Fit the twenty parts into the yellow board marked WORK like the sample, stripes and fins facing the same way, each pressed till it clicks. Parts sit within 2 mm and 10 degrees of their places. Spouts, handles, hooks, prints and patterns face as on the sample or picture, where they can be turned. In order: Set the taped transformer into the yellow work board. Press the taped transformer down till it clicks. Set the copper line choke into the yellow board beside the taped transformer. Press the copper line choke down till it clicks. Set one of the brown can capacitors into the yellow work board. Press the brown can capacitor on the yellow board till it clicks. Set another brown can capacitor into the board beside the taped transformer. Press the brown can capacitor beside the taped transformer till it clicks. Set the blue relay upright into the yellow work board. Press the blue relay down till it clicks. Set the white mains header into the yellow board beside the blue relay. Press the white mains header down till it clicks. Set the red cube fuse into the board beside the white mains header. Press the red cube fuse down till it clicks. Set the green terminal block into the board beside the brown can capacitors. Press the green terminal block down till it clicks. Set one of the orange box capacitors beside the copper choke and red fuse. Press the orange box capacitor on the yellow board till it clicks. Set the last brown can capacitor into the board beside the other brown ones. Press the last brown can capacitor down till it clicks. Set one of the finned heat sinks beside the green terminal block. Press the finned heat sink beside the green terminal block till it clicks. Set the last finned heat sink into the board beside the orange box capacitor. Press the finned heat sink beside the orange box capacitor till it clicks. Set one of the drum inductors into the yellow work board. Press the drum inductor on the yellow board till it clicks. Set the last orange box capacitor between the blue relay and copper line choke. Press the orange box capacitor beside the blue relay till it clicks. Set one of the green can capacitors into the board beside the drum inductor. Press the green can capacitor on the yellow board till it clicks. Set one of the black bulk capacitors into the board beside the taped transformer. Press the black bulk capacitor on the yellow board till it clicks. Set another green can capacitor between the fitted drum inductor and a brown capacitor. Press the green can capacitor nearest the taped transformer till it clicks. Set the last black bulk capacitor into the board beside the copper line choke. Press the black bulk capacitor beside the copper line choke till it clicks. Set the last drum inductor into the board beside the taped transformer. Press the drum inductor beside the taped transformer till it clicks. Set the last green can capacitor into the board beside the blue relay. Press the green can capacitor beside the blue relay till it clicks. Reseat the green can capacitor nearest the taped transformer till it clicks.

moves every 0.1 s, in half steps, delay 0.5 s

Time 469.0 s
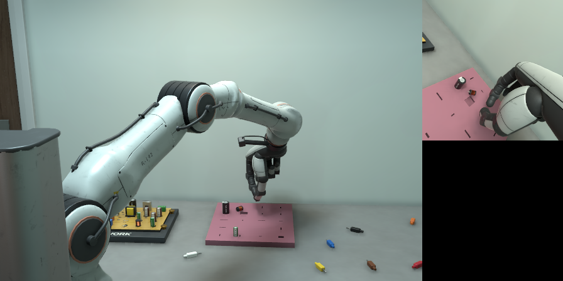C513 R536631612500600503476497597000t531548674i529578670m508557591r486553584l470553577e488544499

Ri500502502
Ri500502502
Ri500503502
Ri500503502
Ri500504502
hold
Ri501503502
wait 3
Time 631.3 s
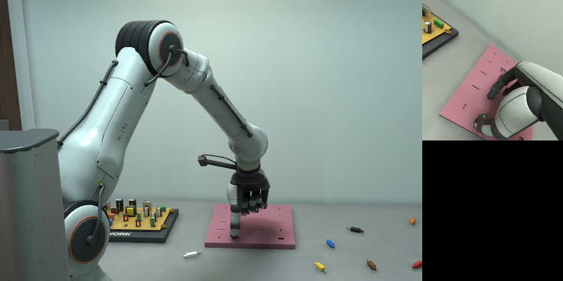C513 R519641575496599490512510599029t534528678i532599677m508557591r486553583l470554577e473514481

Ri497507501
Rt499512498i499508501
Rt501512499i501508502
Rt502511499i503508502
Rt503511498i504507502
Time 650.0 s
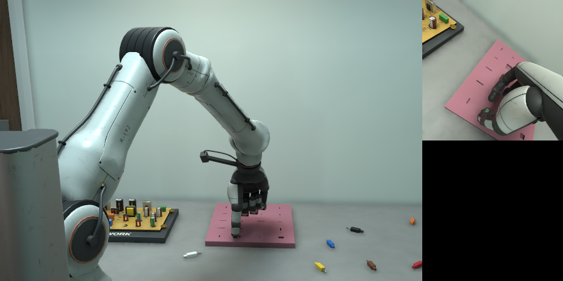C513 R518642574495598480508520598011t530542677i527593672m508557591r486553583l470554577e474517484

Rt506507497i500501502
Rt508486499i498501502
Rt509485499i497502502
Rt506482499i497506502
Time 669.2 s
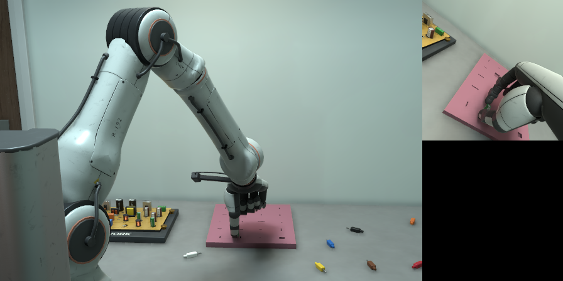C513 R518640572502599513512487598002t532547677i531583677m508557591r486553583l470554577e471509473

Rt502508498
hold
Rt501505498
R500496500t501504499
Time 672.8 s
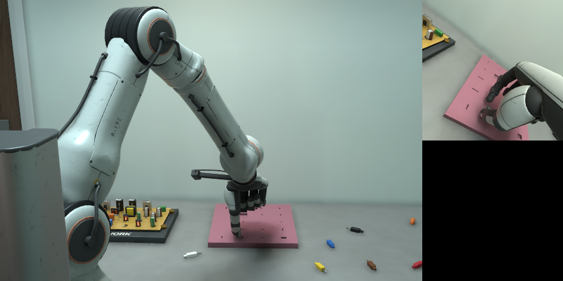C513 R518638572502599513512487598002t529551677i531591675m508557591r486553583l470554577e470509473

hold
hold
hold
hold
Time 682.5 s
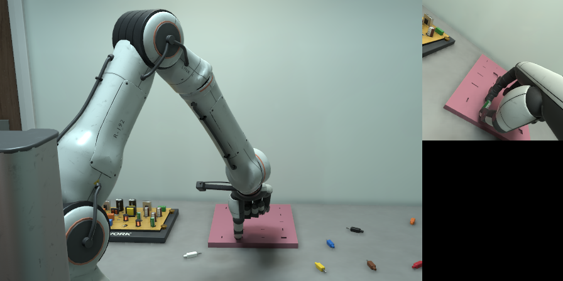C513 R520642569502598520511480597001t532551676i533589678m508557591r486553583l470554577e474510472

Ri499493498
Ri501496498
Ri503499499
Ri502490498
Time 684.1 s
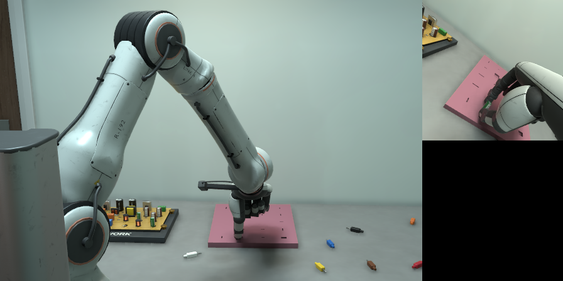C513 R520641570501598519507481598000t532550676i531584680m508557591r486553583l470554577e474510473

hold
hold
hold
hold
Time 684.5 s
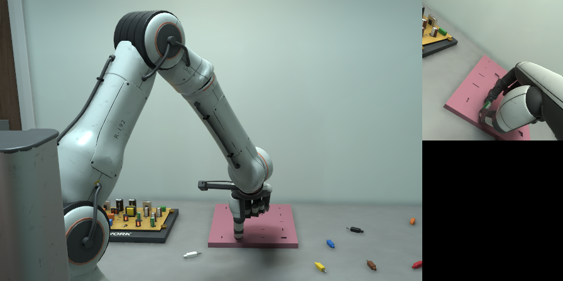C513 R520641570501598519507481598000t532550676i531584680m508557591r486553583l470554577e474510473

hold
hold
hold
hold
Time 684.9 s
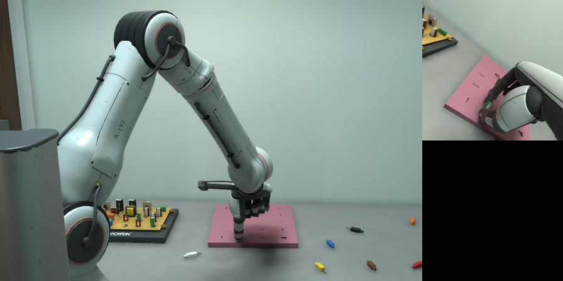C513 R520641570501598519507481598000t532550676i531584680m508557591r486553583l470554577e474510473

hold
hold
hold
hold
hold
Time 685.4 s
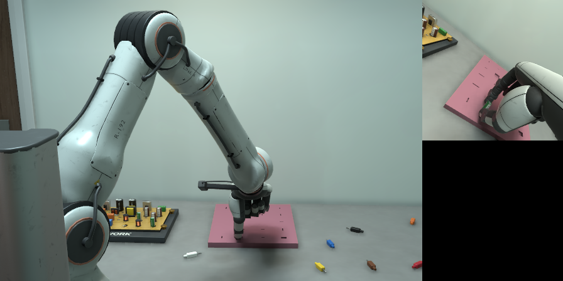C513 R520641570501598519507481598000t532550676i531584680m508557591r486553583l470554577e474510473

hold
hold
hold
hold
hold
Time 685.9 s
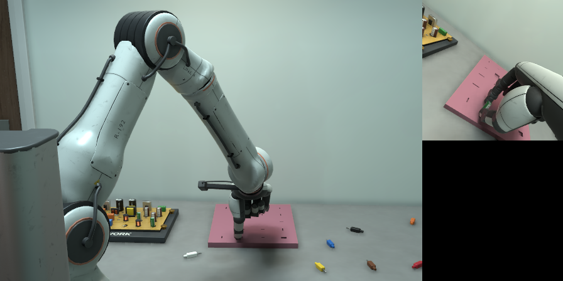C513 R520641570501598519507481598000t532550676i531584680m508557591r486553583l470554577e474510473

hold
hold
hold
hold
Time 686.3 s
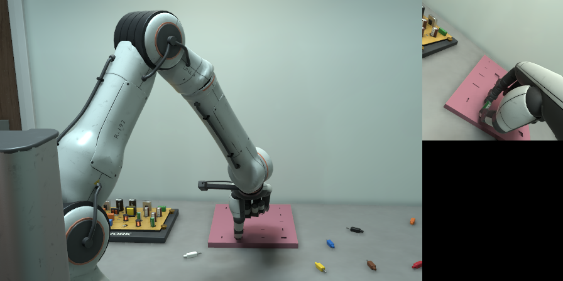C513 R520641570501598519507481598000t532550676i531584680m508557591r486553583l470554577e474510473

hold
hold
hold
hold
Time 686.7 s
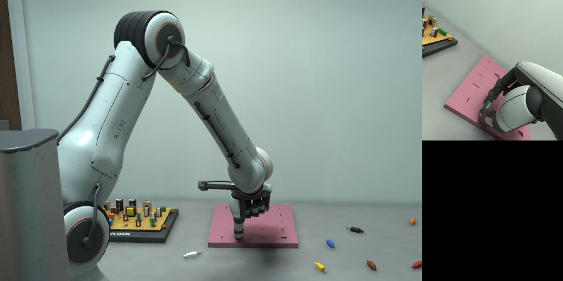C513 R520641570501598519507481598000t532550676i531584680m508557591r486553583l470554577e474510473

hold
hold
hold
hold
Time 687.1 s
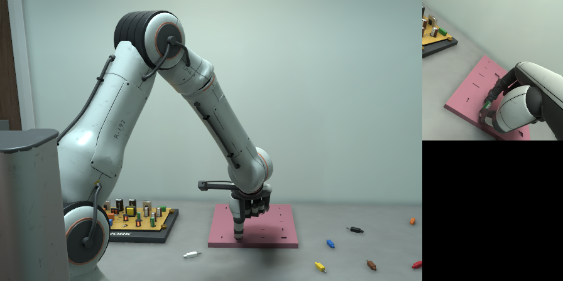C513 R520641570501598519507481598000t532550676i531584680m508557591r486553583l470554577e474510473

hold
hold
hold
hold
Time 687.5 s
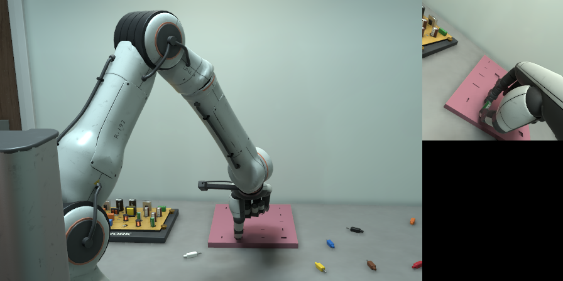C513 R520641570501598519507481598000t532550676i531584680m508557591r486553583l470554577e474510473

hold
hold
hold
hold
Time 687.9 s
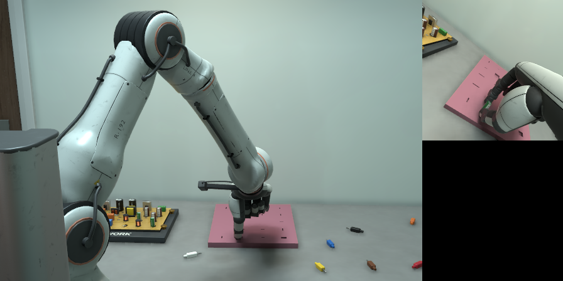C513 R520641570501598519507481598000t532550676i531584680m508557591r486553583l470554577e474510473

hold
hold
hold
hold
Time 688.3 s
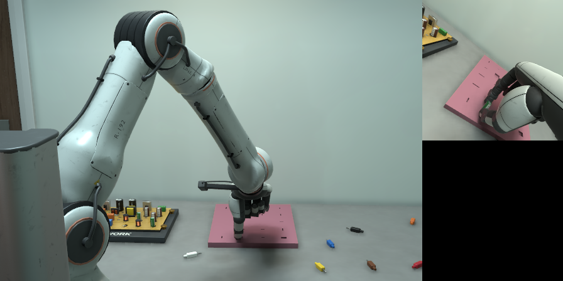C513 R520641570501598519507481598000t532550676i531584680m508557591r486553583l470554577e474510473

hold
hold
hold
hold
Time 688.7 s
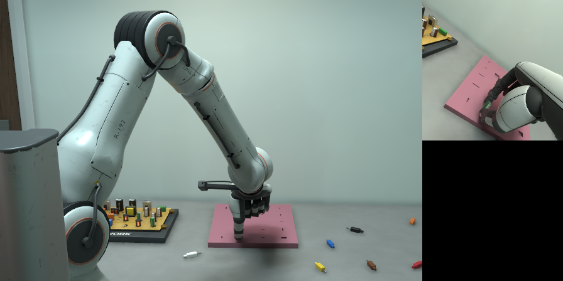C513 R520641570501598519507481598000t532550676i531584680m508557591r486553583l470554577e474510473

hold
hold
hold
hold
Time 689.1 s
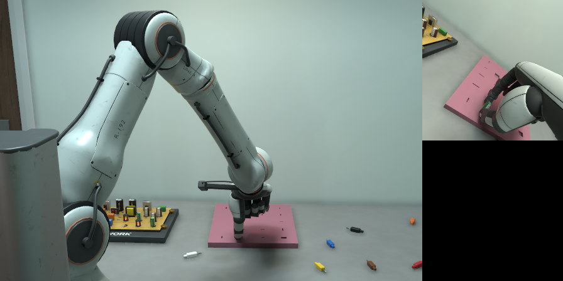C513 R520641570501598519507481598000t532550676i531584680m508557591r486553583l470554577e474510473

hold
hold
hold
hold
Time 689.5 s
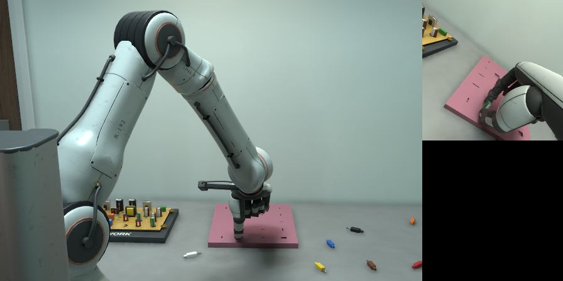C513 R520641570501598519507481598000t532550676i531584680m508557591r486553583l470554577e474510473

hold
hold
hold
hold
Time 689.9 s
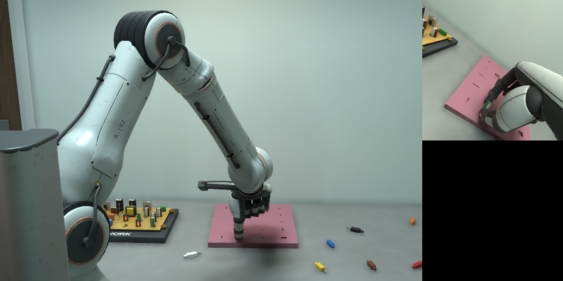C513 R520641570501598519507481598000t532550676i531584680m508557591r486553583l470554577e474510473

hold
hold
hold
R495524494504500499500
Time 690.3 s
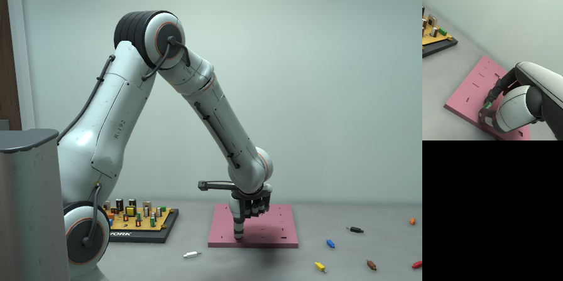C513 R520642570501598519507481598000t532551676i531578678m508557591r486553583l470554577e474510473

R495522494509500498500
R496522493510498497500t500486503
R496522493510498497500
R496522493509500498500
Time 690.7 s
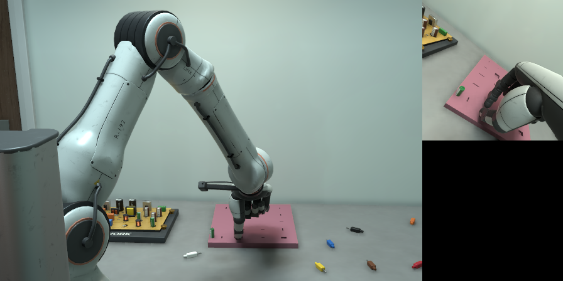C513 R520642570501598519507481598000t532551676i530576677m508557591r486553583l470554577e474510473

R495522494509500498500
R495522494509500498500
R496522493509500498500
R496522495506500498500
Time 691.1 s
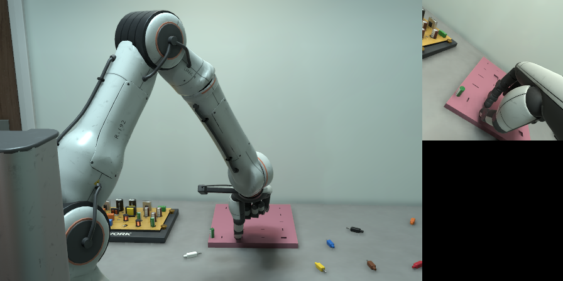C513 R520641569501597525506475597000t532551676i530576677m508557591r486553583l470554577e475510472

hold
hold
R496518498
R496512498
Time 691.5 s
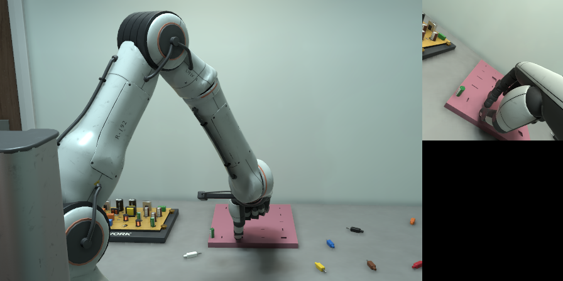C513 R520641569502595531507469595000t532552676i530576677m508557591r486553583l470554577e476511472

R496508498
R497506497
R496502495
R496498495t500487503
R497490497t499488502
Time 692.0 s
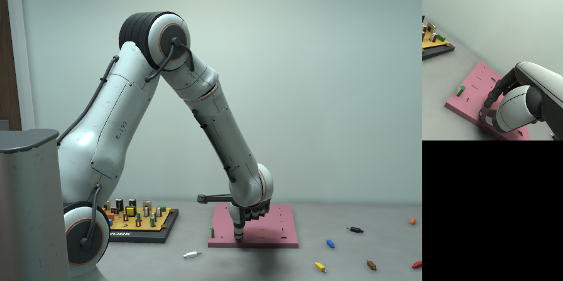C513 R520641569502594533506467594000t532552676i530576677m508557591r486553583l470554577e476511471

R499480496t499490502
R500466497t498493501
R500458497t492497500
R499472498t490499500
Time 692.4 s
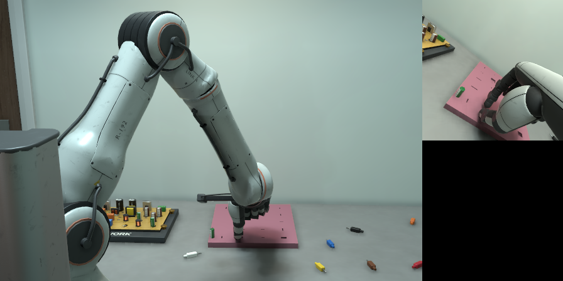C513 R520640569502594533506467594000t532547677i530576677m508557591r486553583l470554577e476510471

Rt491500500
hold
hold
Rt502510499i500506500
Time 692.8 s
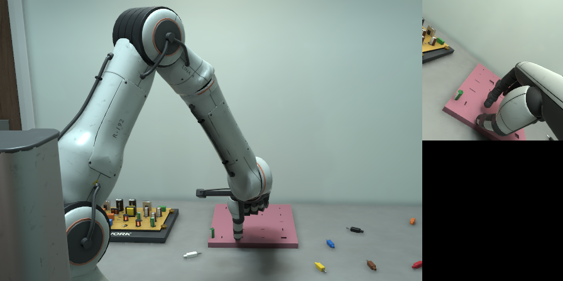C513 R520635568503594533506467594010t530535679i530576677m508557591r486553583l470554577e472507468

Rt507515499i499506501
Rt508516498i499506500
Ri499507500
Rt503505499i500506500
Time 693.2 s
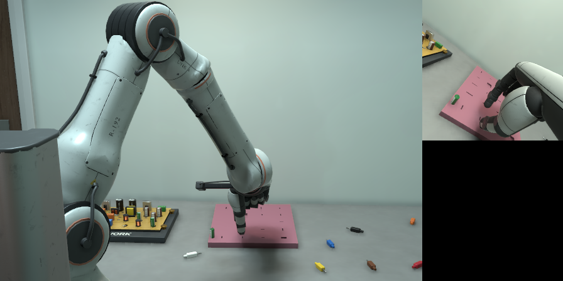C513 R520633568503594533506467594010t520535679i530576677m508557591r486553583l470554577e472507467

Ri501507501
Rt501501500i500504501
hold
Ri500501500
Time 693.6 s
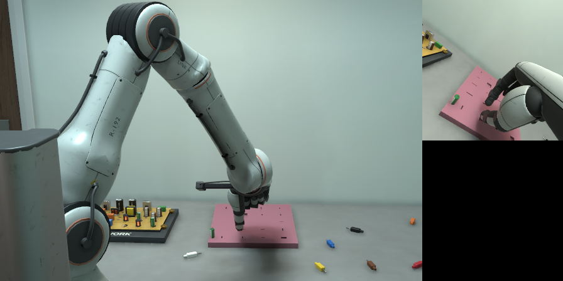C513 R520633568503594533506467594000t528551678i529583677m508557591r486553583l470554577e472507467

hold
hold
R497488503498488507500
R495480507493476514500
R495484507489470517500
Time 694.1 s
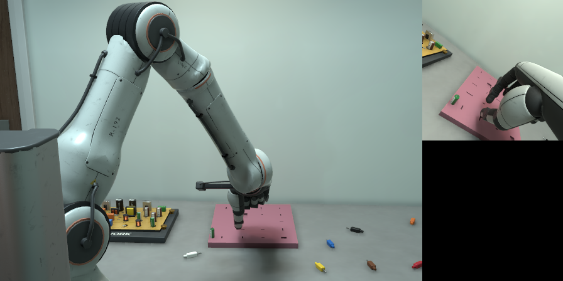C513 R520633568503594533506467594000t529553677i530590678m508557591r486553583l470554577e472507467

R491492508487466522500
R491496508485464523500
R491496511481458524500
R487498513477454525500
R486502514474456525500
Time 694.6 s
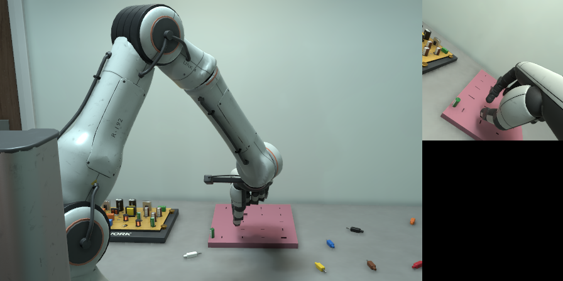C513 R518630570491595528495471596000t529553677i530590678m508557591r486553583l470554577e475509469

R486502514472460523500
R485504513473462520500
R483506511476468515500
R485508510478470514500
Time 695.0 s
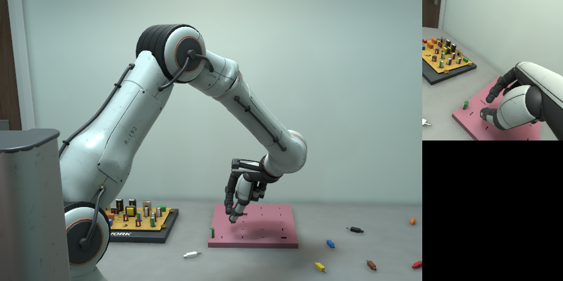C513 R515630571469595508469482593000t529553677i530590678m508557591r486553583l470554577e486520478

R485508510479474512500
R489514509484480508500
R490512506488486505500
hold
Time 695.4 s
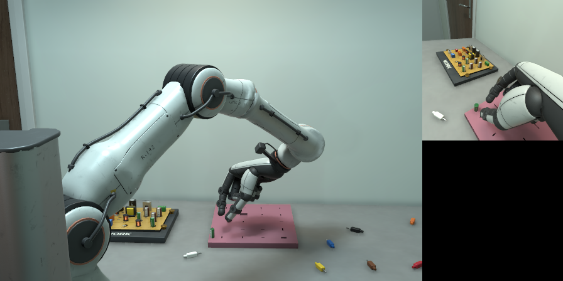C513 R511631572458588479446494584000t529553677i530590678m508557591r486553583l470554577e493540491

R496502498498498501500
hold
R499498498
R493500498501500502500
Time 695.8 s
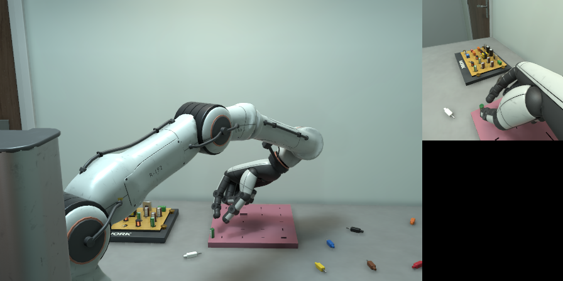C513 R509633574457582462434500575000t529553677i530590678m508557591r486553583l470554577e496559500

R481508495503500503500
R471514493503500503500
R472514492
R479514494503500500500
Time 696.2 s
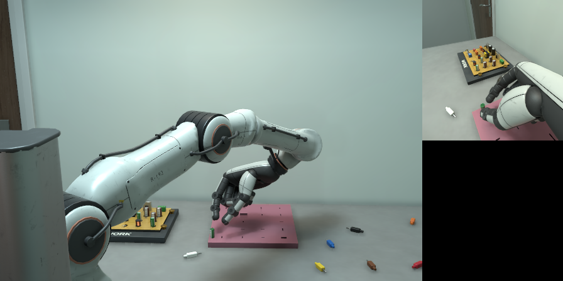C513 R509633574457581461433500574000t529553677i530590678m508557591r486553583l470554577e496560501

R490514498
R499512498
R502506499
R499500498
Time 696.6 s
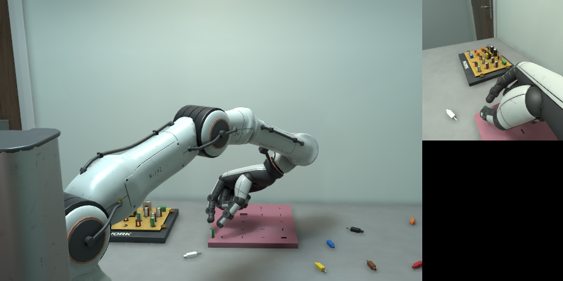C513 R504636573455581462433498574000t529553677i530590678m508557591r486553583l470554577e494556500

hold
hold
hold
R500502497
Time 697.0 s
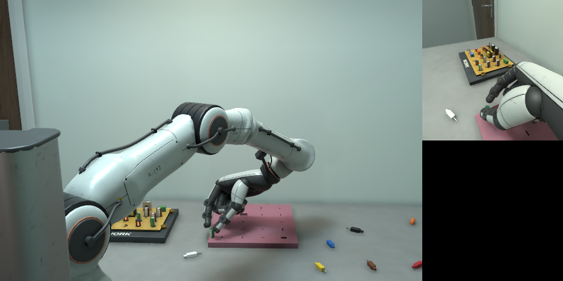C513 R503639573455581463433497574000t529553677i530590678m508557591r486553583l470554577e494556500

R500506497
R499510498
R499512498
R499512498
R499510498
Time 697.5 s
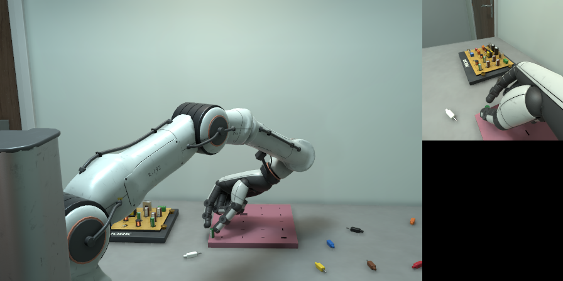C513 R503639573455582463433497574000t529553677i530590678m508557591r486553583l470554577e494556500

R497508500
R497506500
hold
R497502497t500501500
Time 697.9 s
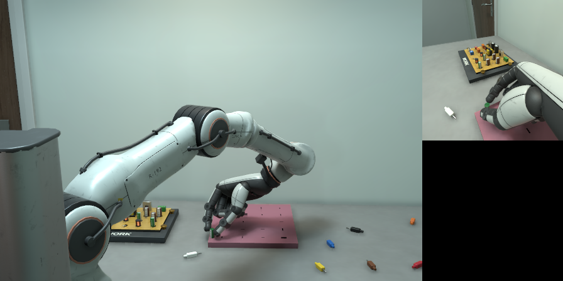C513 R503642573455581463433497574000t529553677i530590678m508557591r486553583l470554577e494558501

Rt501501499
Rt501500499
Rt501499500
R496498498t501500500
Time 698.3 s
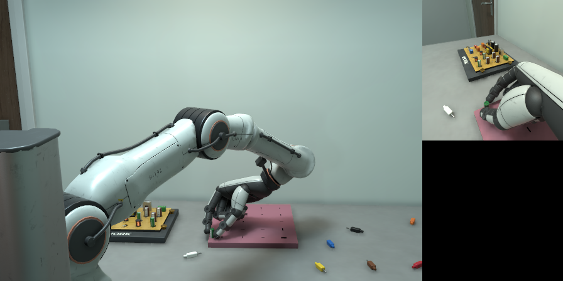C513 R503643573456582463433497574000t530553677i530590678m508557591r486553583l470554577e494559501

R497496500t501502500
R497496500t500502500
Rt498500500
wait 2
Ri501497500
hold
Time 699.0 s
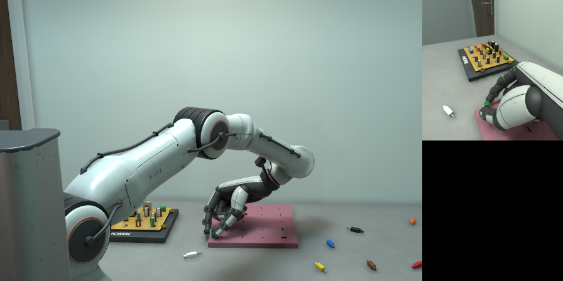C513 R503643573455581463433497574000t531554677i530590678m508557591r486553583l470554577e494558501

hold
Ri500497500
hold
Ri500497500
Ri500497500
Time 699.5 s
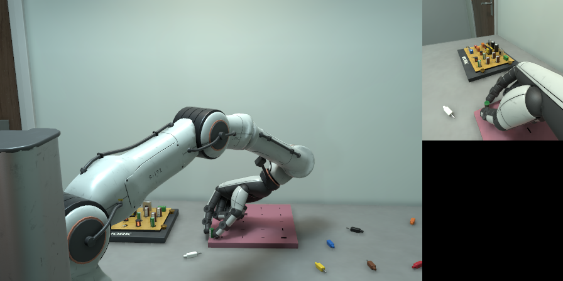C513 R503643573455581463433497574000t529553677i531588678m508557591r486553583l470554577e494558501

Rt501501501
Rt501502500i499496499
Rt501503500i499496499
Rt501503499
hold
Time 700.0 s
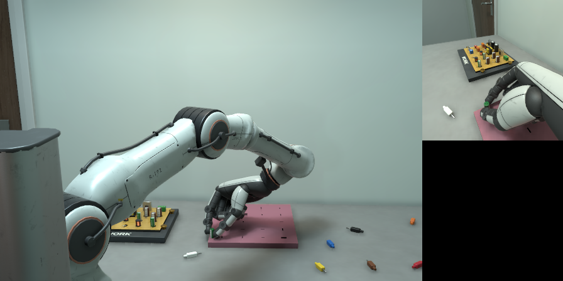C513 R503643573455581463433497574000t529553677i531585678m508557591r486553583l470554577e494558501

Rt501500499
Rt501499500
R499496498
R499492498
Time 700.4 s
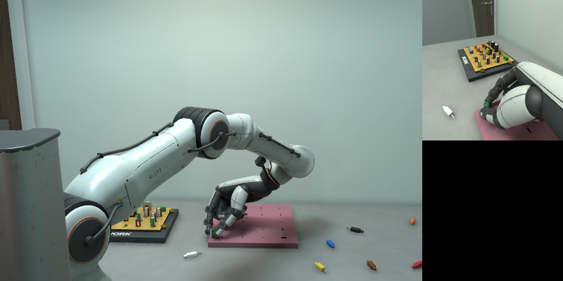C513 R503643573455581463433497574000t530553678i530583678m508557591r486553583l470554577e494558501

R499486498t498504499
R499480498t499506499
R499474498t501508498
R499480498
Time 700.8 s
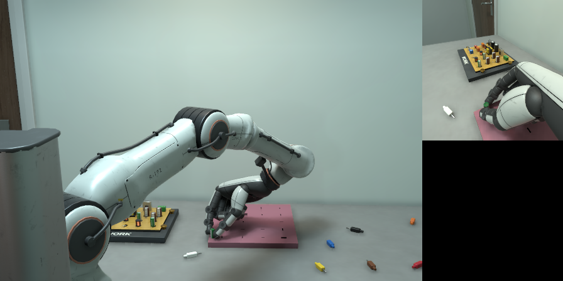C513 R503643573455581463433497574000t531551678i530582678m508557591r486553583l470554577e494558501

Rt501505498
Rt501504499
hold
R499496498
